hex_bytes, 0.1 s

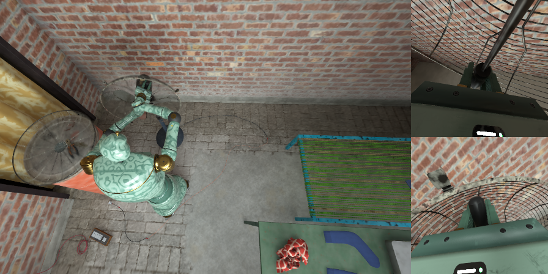R -485 1074 933, 20 3 98, 88 43 -20, 26. L -503 1109 929, 40 -49 78, -88 -44 17, 27. Base. Camera 2359, -4 91 40, 100 4 0

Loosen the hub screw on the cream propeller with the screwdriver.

8028038058087F57F2ABE8007FB7FC800800800FFF800800800
